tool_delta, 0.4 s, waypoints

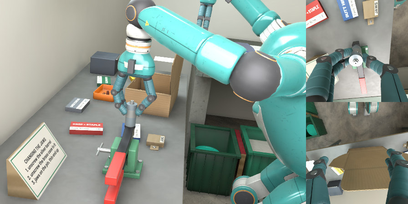R 199 201 1286, 0 100 0, -23 0 -97, 126, tips 0 -75 146, 12 74 147, -12 74 147. L -17 341 839, -1 100 0, 95 1 -31, 17, tips 0 17 145, 12 -17 146, -12 -16 146. Base. Camera 480, 4 35 93, 99 -10 0

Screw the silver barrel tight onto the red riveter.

R500500500 L500499500499500605486t500481492i500514494m500515494
